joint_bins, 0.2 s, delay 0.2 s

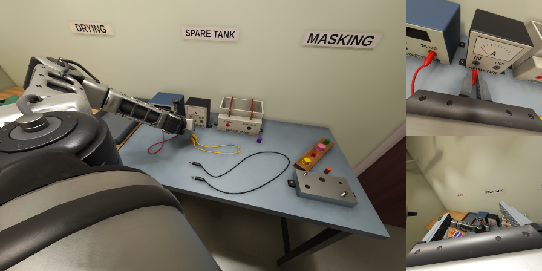R joints 94 17 -40 123 -110 60 50, 291 100 578, 27 96 -7, 95 -27 -14, 110. L joints 85 91 -125 108 5 -46 -71, 408 553 52, 64 47 -61, 60 -80 0, 11. Torso joints 438. Base. Head 50 42. Camera 94 64 498, 48 57 -67, 77 -64 0

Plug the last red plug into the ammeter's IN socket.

128 128 128 128 128 128 128 255 128 126 129 123 130 131 127 0 128 128 128 128 128 128
